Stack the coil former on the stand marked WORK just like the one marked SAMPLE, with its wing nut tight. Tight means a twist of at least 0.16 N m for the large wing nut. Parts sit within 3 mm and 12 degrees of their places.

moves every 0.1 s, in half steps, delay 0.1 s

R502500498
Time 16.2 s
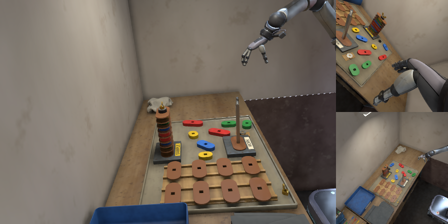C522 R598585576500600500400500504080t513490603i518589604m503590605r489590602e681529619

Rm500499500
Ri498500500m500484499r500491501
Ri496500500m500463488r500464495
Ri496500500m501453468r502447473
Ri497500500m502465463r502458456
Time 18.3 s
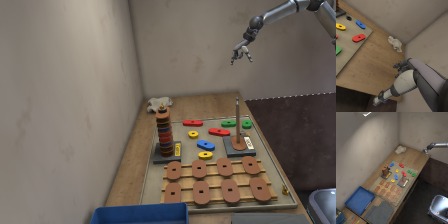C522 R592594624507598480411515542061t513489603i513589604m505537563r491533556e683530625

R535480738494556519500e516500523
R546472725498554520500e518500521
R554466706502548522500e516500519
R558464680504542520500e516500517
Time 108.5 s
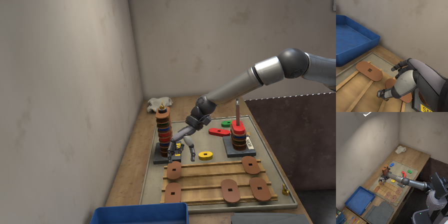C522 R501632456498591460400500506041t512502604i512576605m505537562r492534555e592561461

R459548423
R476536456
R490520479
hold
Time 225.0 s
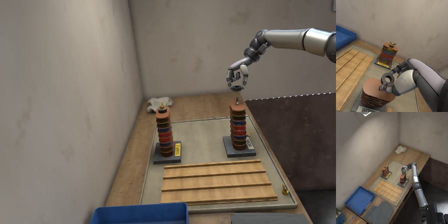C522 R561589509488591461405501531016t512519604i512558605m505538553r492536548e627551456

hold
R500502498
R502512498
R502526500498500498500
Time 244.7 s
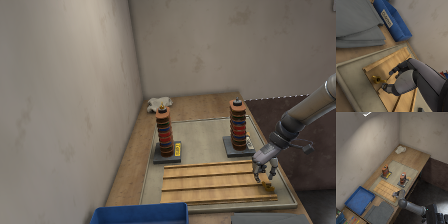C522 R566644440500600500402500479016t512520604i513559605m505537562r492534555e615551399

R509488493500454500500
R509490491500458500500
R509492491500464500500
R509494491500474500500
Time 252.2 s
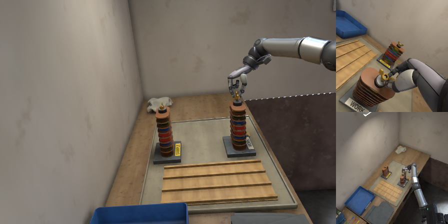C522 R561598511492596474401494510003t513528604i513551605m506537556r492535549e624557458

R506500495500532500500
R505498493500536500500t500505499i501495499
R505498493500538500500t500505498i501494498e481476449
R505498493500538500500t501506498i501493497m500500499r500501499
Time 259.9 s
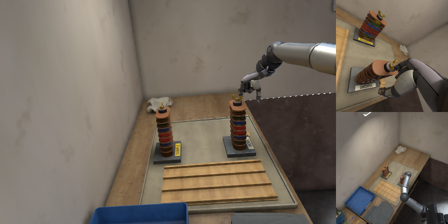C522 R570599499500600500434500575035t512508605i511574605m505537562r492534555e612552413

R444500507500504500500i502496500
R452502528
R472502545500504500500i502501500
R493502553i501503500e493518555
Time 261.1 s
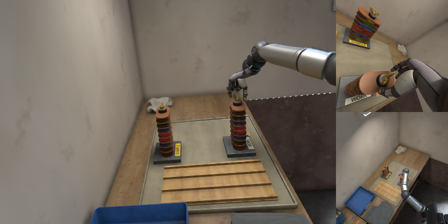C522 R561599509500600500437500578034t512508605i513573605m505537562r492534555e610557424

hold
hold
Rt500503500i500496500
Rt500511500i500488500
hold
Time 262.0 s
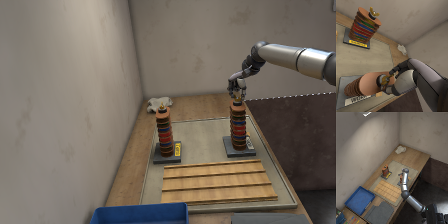C522 R561599509500600500437500578019t512517605i513560605m505537562r492534555e610557424

R500498498500526500500t502506499i500495499m500500497
R502498498500548500500t502505499i500496499r500500498
R502498498500562500500m500500497r500500498
R502498498500562500500t503503500i500498500r500500498
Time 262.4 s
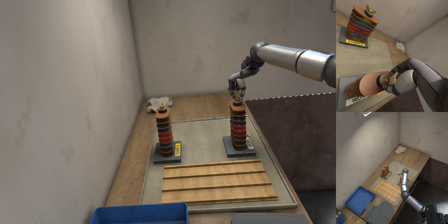C522 R561599508500600500445500584012t510522604i514555604m505537558r492534552e609559423

R502498498500552500500m500500498r500501498e486542501
R502498500500540500500t504502500i499499500
R504498500500532500500t505501500i499500500m500500501r500501501
R504498500502526500500i499501500m500500502r500500502
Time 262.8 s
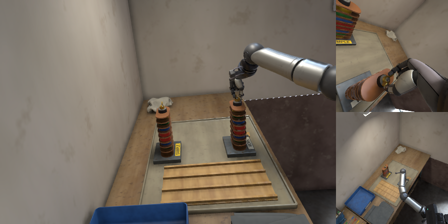C522 R561599508500600500472500596012t507521604i514556605m505537556r492535549e606565422

R504498500502524500500t506500500m500500503
R504498498500522500500i498502500r500499502
R504498498500518500500t506500501m500500502r500499502
R504498498500514500500m500500502
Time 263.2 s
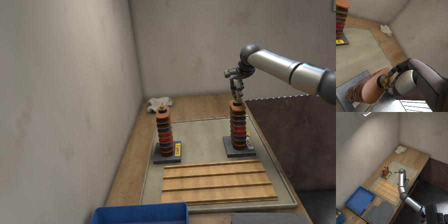C522 R561599508500600500485500599013t506521603i515556605m505536558r492535552e606568423

R504498500500510500500r500500501
R504498500500508500500r500500501
R506498499500508500500m500500501
R506498499500510500500
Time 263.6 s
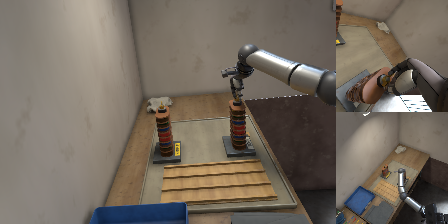C522 R561599508500600500490500600013t506521604i514556605m505536560r492534553e606569424

Rr500500501
R504498500500510500500t507499501
R504498498500508500500
R504498498500510500500
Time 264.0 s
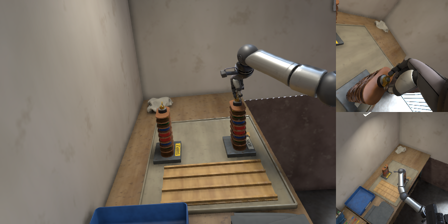C522 R561599508500600500494500600013t506521604i514556605m505536561r492534554e606569424

hold
R506498497500510500500i498503500
R506498497500512500500
R506498497500516500500
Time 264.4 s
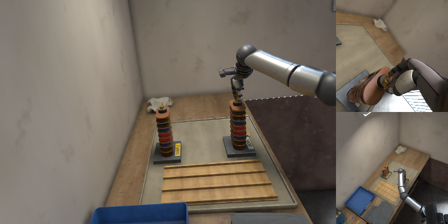C522 R561599508500600500498500600013t505521604i514556605m505536561r492534555e606569425

R506498499500516500500
R506498499500514498500
R506498499502512498500
R506498499502512498500
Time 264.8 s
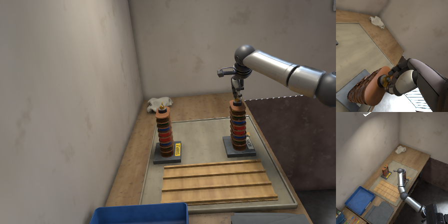C522 R560599508499600500504501600013t504521604i515556604m505536561r492534555e606570426

R506498499502512500500
R504496498500498500500
hold
hold
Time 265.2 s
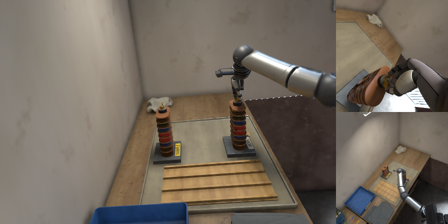C522 R560599509500600500507500600013t502521603i515556604m505536561r492534555e606570426

hold
hold
R504498500502488500500t509498501i498503501
R506494499502474500500t508492501i498509501m500500501
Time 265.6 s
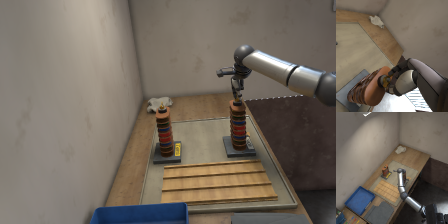C522 R560599508500600500504500600013t503521604i515556604m505536561r492534555e606570426

R508472497502474500500t509484501i498518501r500500501
R512448497500482500500t506481501i498521501m500500501
R524424498500488500500t507484500i499517499
R542414496500488500500t503492500e513454493
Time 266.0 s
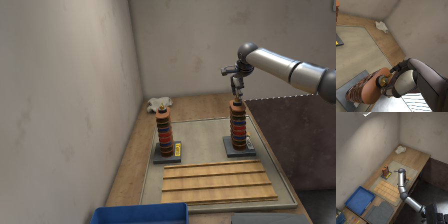C522 R561596508500600500492500600034t510507605i513572606m505536562r492534555e606567424

R562416495500484500500t502498500i500502500
R578426491500480500500
R580444493500482500500t500501500
R574462493500486500500i500499500
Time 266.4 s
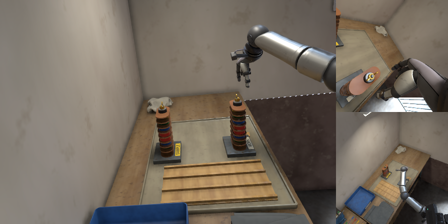C522 R569583508500600500484500599045t513500605i513579605m505536562r492534555e609559421

R552480495
hold
hold
hold
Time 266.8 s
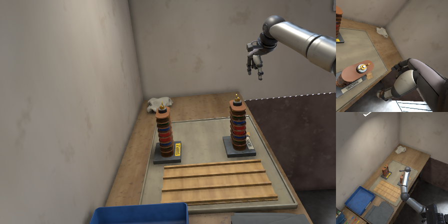C522 R578579507500600500478500598044t513500605i513578606m505536562r492534555e611553417

hold
hold
hold
hold
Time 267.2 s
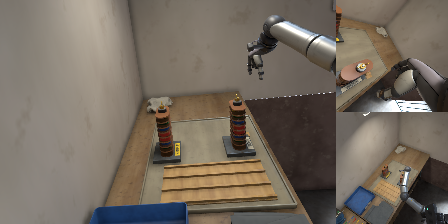C522 R578579507500600500478500598044t513500605i513578605m505536562r492534555e611553417

hold
hold
hold
hold
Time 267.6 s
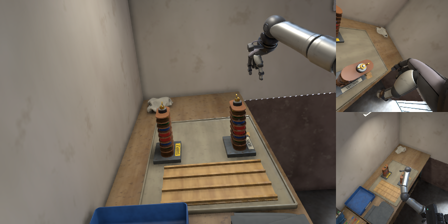C522 R578579507500600500478500598044t513500605i513578605m505536562r492534555e611553417

done
